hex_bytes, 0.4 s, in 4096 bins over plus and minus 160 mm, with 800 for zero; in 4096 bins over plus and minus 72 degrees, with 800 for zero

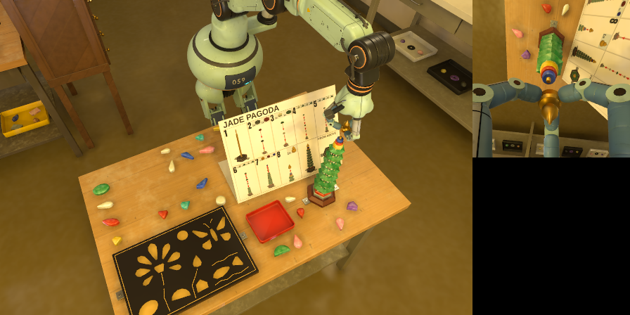R 287 705 629, 1 100 -1, -10 1 100, 21, tips 0 -20 132, 16 8 132, -15 9 131. Base. Camera 1029, -1 79 61, 100 2 0

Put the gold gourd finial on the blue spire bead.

8437C9828800800800F47800800800800800800800800800800800800
